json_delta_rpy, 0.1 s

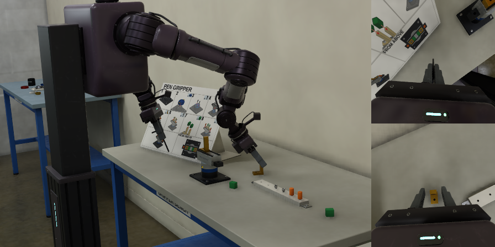R 548 -90 46, 53 -22 -82, -38 -93 0, 42. L 321 235 110, 25 -23 -94, -65 -76 1, 5. Base. Camera -551 -1636 621, 45 86 -22, 88 -47 -5

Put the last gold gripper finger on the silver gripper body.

{"right": {"grip": 0.03}, "left": {"grip": 0.00}}
